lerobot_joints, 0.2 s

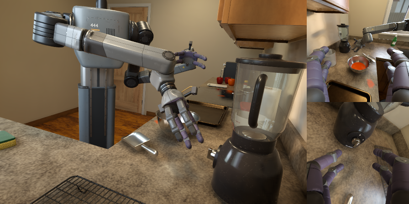R joints 84 4 -99 72 -146 62 -52, 763 178 113, 78 8 -62, 50 -67 55, 83, tips 22 -51 176, 22 51 176, -22 51 176, -22 -51 176. L joints -35 -5 76 131 -62 92 -157, 288 426 321, 85 -51 -13, -52 -86 2, 151, tips 22 88 176, 22 -88 176, -22 -88 176, -22 88 176. Torso joints 760. Camera 1263 -164 372, -89 37 -25, 37 93 7
{"right_j1.pos": 83.6, "right_j2.pos": 3.9, "right_j3.pos": -98.9, "right_j4.pos": 72.3, "right_j5.pos": -145.8, "right_j6.pos": 62.3, "right_j7.pos": -52.5, "right_grip.pos": 55, "right_thumb_x.pos": 22.4, "right_thumb_y.pos": -51.2, "right_thumb_z.pos": 175.9, "right_index_x.pos": 22.1, "right_index_y.pos": 50.8, "right_index_z.pos": 176.1, "right_middle_x.pos": -22.1, "right_middle_y.pos": 51.5, "right_middle_z.pos": 175.7, "right_ring_x.pos": -22.1, "right_ring_y.pos": -51.3, "right_ring_z.pos": 175.8, "left_j1.pos": -34.9, "left_j2.pos": -4.8, "left_j3.pos": 75.7, "left_j4.pos": 130.5, "left_j5.pos": -61.7, "left_j6.pos": 92.3, "left_j7.pos": -156.8, "left_grip.pos": 100, "left_thumb_x.pos": 22.1, "left_thumb_y.pos": 87.6, "left_thumb_z.pos": 175.9, "left_index_x.pos": 22.1, "left_index_y.pos": -87.7, "left_index_z.pos": 175.8, "left_middle_x.pos": -22.1, "left_middle_y.pos": -87.7, "left_middle_z.pos": 175.8, "left_ring_x.pos": -22.1, "left_ring_y.pos": 87.7, "left_ring_z.pos": 175.8, "t1.pos": 759.6}

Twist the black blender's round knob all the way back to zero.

{"right_j1.pos": 85.3, "right_j2.pos": 10.9, "right_j3.pos": -96.1, "right_j4.pos": 80.7, "right_j5.pos": -139.0, "right_j6.pos": 61.5, "right_j7.pos": -50.9, "right_grip.pos": 55, "right_thumb_x.pos": 22.4, "right_thumb_y.pos": -50.8, "right_thumb_z.pos": 175.8, "right_index_x.pos": 22.1, "right_index_y.pos": 50.9, "right_index_z.pos": 176.1, "right_middle_x.pos": -22.1, "right_middle_y.pos": 50.8, "right_middle_z.pos": 176.0, "right_ring_x.pos": -22.1, "right_ring_y.pos": -51.2, "right_ring_z.pos": 176.0, "left_j1.pos": -34.9, "left_j2.pos": -4.7, "left_j3.pos": 75.8, "left_j4.pos": 130.6, "left_j5.pos": -61.7, "left_j6.pos": 92.2, "left_j7.pos": -156.6, "left_grip.pos": 100, "left_thumb_x.pos": 22.1, "left_thumb_y.pos": 87.6, "left_thumb_z.pos": 175.9, "left_index_x.pos": 22.1, "left_index_y.pos": -87.7, "left_index_z.pos": 175.8, "left_middle_x.pos": -22.1, "left_middle_y.pos": -87.7, "left_middle_z.pos": 175.8, "left_ring_x.pos": -22.1, "left_ring_y.pos": 87.7, "left_ring_z.pos": 175.8, "t1.pos": 758.5}
